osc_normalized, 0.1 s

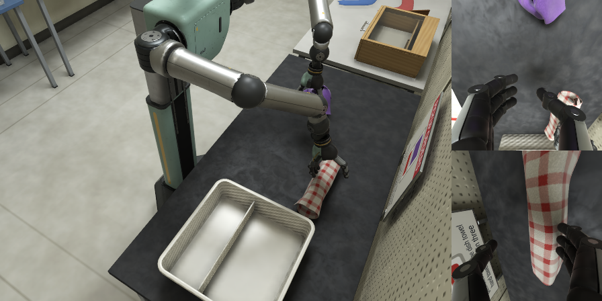R 706 -53 115, 42 -1 -91, -91 1 -42, 102, tips 0 -61 145, 23 59 147, 0 59 147, -23 59 147. L 492 218 172, 3 -12 -99, 100 -1 4, 32, tips 0 26 145, 23 -24 146, 0 -24 147, -23 -24 146. Base. Camera 757 -920 1147, -33 56 -76, 86 52 0

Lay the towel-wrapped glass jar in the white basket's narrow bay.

[-0.030, 0.001, 0.019, 0.000, 0.000, 0.000, -0.62, 0.000, 0.000, 0.000, 0.000, 0.000, 0.000, 0.000, 0.000, 0.000, 0.000, 0.000, 0.000, 0.000, 0.000, 0.000, 0.000, 0.000, 0.000, 0.49, 0.000, 0.000, 0.000, 0.000, 0.000, 0.000, 0.000, 0.000, 0.000, 0.000, 0.000, 0.000, 0.000, 0.000, 0.000]
